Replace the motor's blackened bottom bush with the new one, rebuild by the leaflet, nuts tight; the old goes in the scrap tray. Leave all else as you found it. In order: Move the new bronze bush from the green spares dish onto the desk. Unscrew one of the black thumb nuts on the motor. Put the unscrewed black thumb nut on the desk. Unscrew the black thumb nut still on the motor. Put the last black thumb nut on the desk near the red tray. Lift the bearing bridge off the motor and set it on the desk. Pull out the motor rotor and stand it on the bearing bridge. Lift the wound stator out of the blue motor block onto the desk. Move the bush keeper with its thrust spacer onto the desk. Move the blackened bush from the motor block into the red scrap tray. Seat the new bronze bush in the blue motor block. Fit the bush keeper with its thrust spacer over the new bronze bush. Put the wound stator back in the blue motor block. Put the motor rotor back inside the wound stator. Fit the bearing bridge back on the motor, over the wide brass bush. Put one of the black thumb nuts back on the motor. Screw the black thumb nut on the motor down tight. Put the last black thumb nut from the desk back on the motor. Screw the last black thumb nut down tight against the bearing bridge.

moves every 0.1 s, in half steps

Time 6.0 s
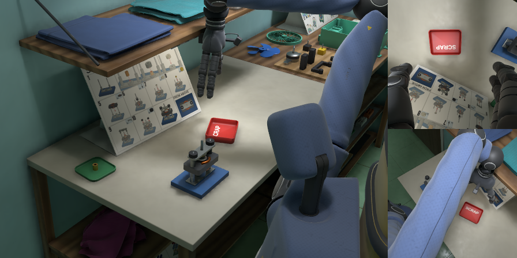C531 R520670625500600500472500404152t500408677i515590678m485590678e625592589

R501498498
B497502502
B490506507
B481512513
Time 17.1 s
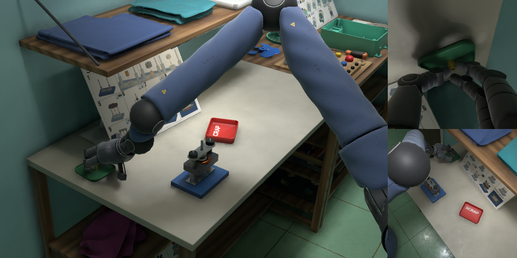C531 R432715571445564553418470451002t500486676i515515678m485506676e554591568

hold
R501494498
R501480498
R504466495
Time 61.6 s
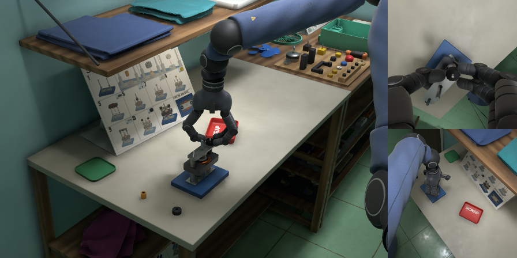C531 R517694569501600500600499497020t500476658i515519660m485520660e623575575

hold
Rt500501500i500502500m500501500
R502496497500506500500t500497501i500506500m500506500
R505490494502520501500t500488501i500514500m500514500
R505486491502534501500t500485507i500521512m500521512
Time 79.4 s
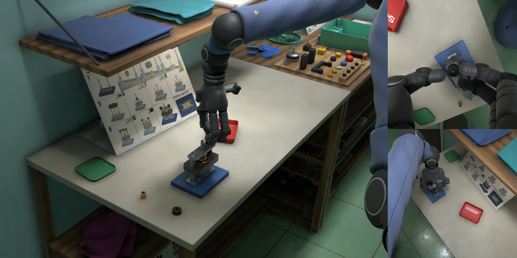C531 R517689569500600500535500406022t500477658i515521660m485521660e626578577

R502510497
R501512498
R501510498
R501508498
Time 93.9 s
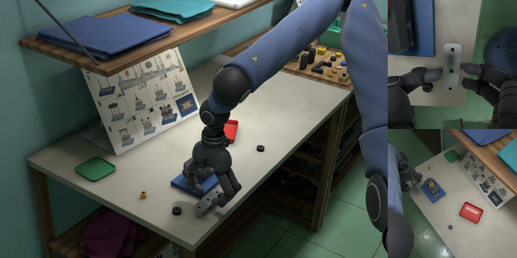C531 R516712527500600500581500441036t500470659i515528661m485528661e603580578

Rt500477517i500526517m500527517
Rt500457519i500548518m500548518
Rt500449510i500552510m500551510
Rm500534501
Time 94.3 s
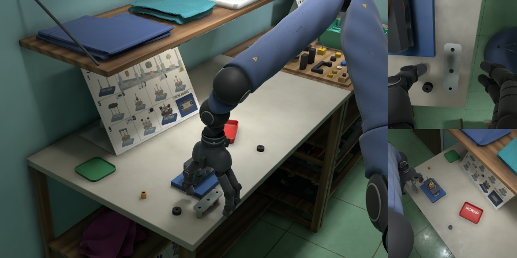C531 R516712527500600500581500441124t500428680i515574680m485575680e603580578

Rt500480497i500516498m500516498
Rt500493498
hold
R501494498t500504500i500496500m500496500
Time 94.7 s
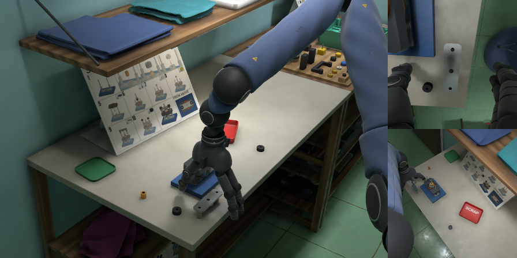C531 R516712527500600500581500441152t500408677i515590678m485591678e603580578

R501478498t500512500i500488500m500488500
R501456498t500512500
R502430501t500510499i500490499m500490499
R500412510t500507499i500490499m500490499e542466475
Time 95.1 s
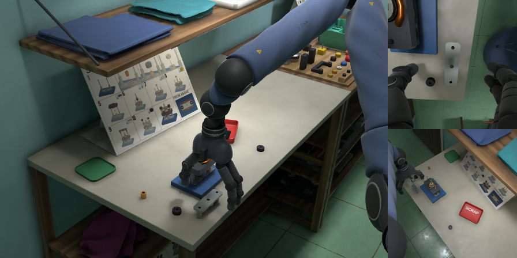C531 R516704527500600500581500441134t500421677i515577679m485578678e607577576

R495402526500500497500t500506500i500490500m500489500
R491404544t500506500i500489500m500488500
R486418567501498496500t500507500i500488500m500488500
R482438585501500493500t500507500i500489500m500488500
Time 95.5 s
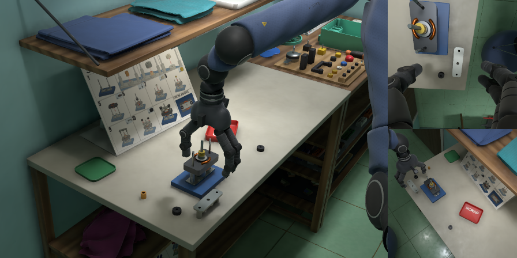C531 R514684537501600499581498442111t500430677i515564678m485563678e616570570

R479460592501500493500t500508500i500488500m500488500
R480478591502500494500t500508500i500488500m500488500
R487492571504500495500t500509500i500488500m500488500
R493498548t500509500i500488500m500488500
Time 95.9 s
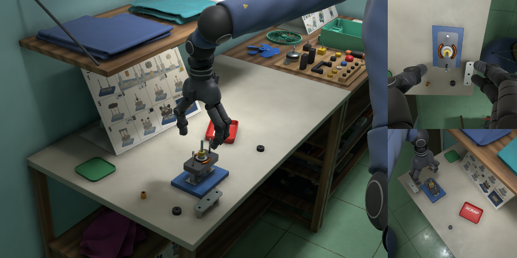C531 R510679555506600498581494442087t500439677i515549678m485549678e614567567

R497498523t500509500i500488500m500488500
R499498507t500509500i500488500m500488500
R501498498501500498500t500511500i500488500m500488500
R501498498t500512500i500488500m500488500
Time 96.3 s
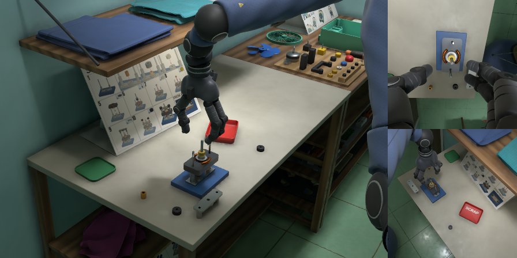C531 R509679558507600499581494442062t500451677i515535678m485534678e613566566

Rt500512500i500487500m500488500
Rt500512500i500489500m500490500
Rt500512500i500494500m500495500
Rt500512500i500496500m500496500
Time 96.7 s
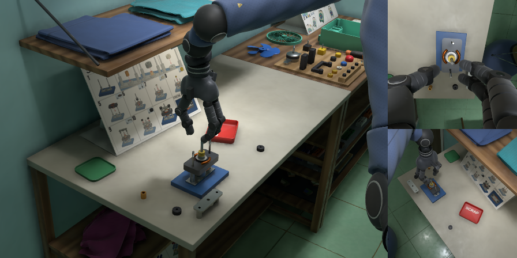C531 R509679558507600499581494442034t500466677i515522678m485522678e613566566

Rt500512500m500498500
Rt500503499i500496499m500496499
R502498497t500502500i500500499m500499500
R502506497t500503500i500501500
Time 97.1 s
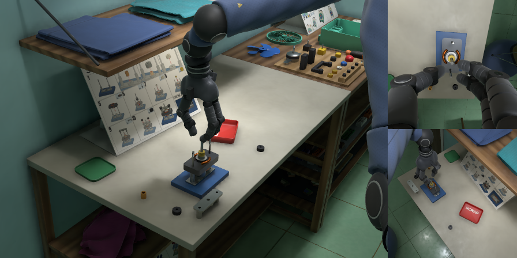C531 R509679558507600499581494442022t500474676i515519678m485519678e613566566

R501518498502500501500m500501500
R501530498
R501536498
R504532498
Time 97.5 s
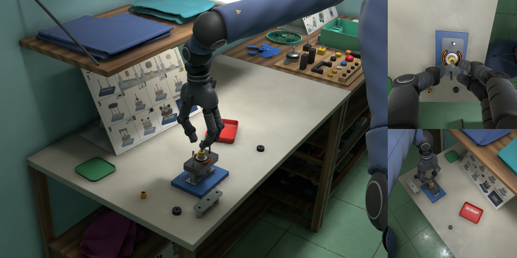C531 R509685558507600500581494442020t500478677i515521678m485520678e611569569

R504522498
R502510497
hold
hold
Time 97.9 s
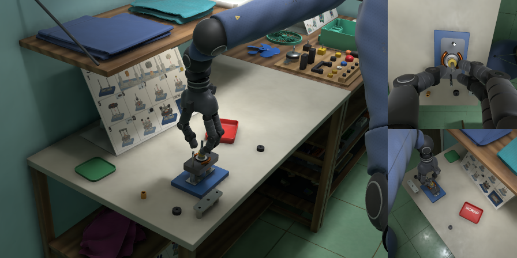C531 R509689558507600500581494442020t500478677i515521678m485520678e611571571

Rt500503500i500496500m500497500
Rt500505500i500495500m500496500
Rt500505500i500495500m500496500
Rt500505500i500495500m500496500
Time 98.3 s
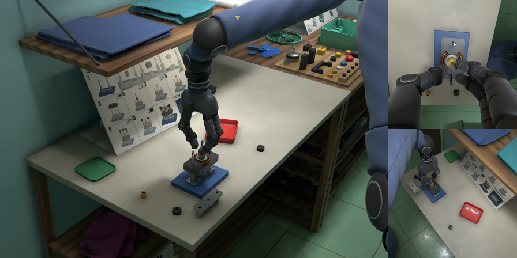C531 R509689558506600500581495442011t500483677i515516678m485517678e611571571

Rt500505500i500495500m500496500
Rt500505500i500495500m500496500
Rt500505500i500495500m500495500
Rt500505500i500494500m500495500
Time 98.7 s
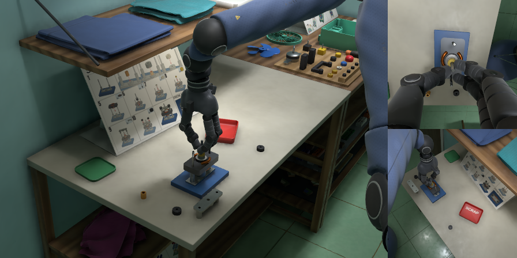C531 R509689558506600500581495442001t500488677i515512679m485512678e611571571

Rt500500499i500499499m500495500
Rt500503498i500496498m500499499
Rt500512494i500489495m500493496
Rt500520491i500483493m500488494
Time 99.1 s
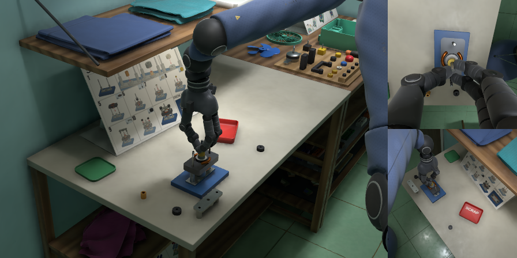C531 R509689558507600500581495442000t500491675i515511678m485506676e611571571

Rt500522489i500480491m500486493
Rt500519490m500489495
Rt500517491m500492496
Rt500515493i500481492m500493497
hold
R501494498
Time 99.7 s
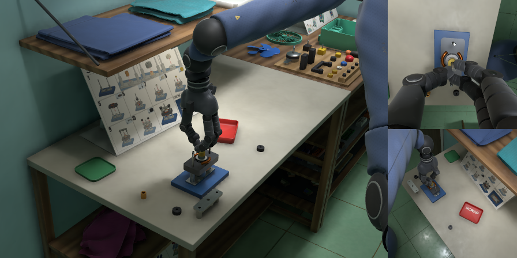C531 R509689558507600500581494442000t500493675i515511679m485503675e611571571

R501484498t500511495i500485494m500496499
R501470498500500497500t500507497i500488495m500499500
R501456498
R501448498t500508496i500487494m500498499
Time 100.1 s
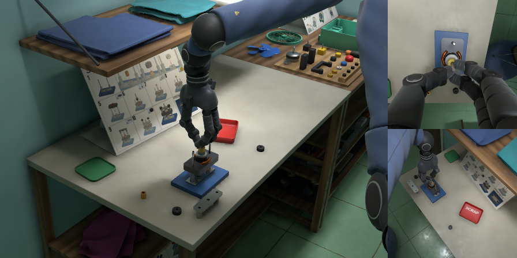C531 R509684558508600499581493442000t500492676i515511679m485504676e611568568

R504446498t500511495i500485494m500496498
R502446497t500513493i500483492m500494497
R503450490t500515492i500482491m500493496
R503458480t500517491i500480491m500492496
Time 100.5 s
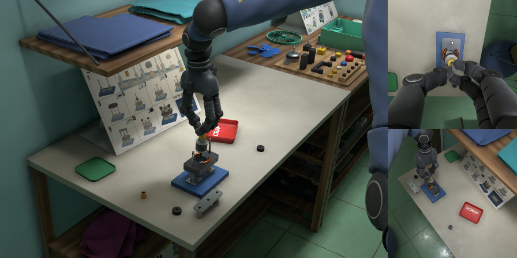C531 R509674558507600499581494442000t500492676i515511679m485503675e613563563

R508472461t500519490i500478490m500490495
R510486442e499492489
R512502423e495498496
R512516413498502499500i500478489e489510511
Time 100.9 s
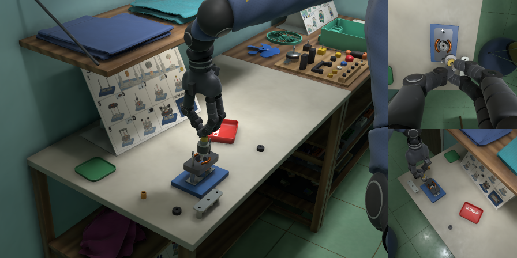C531 R511671546508600500581494442000t500493675i515511679m485503675e614561560

R514528414e478540544
R513534421e472548552
R511538437
R508536451
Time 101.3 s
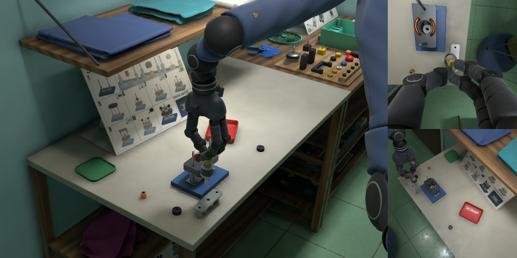C531 R513679530508600500581493441000t500493675i515511679m485503675e609567567

R506532467
R504524482
R502512494
R502502497
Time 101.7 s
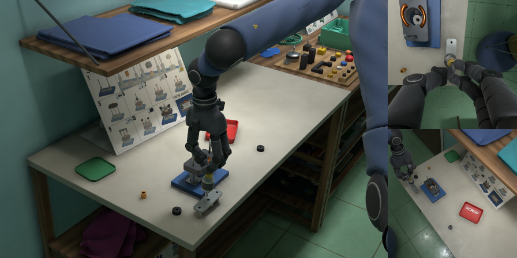C531 R513685526508600499580493441000t500493675i515511679m485503675e606569569

hold
hold
hold
hold
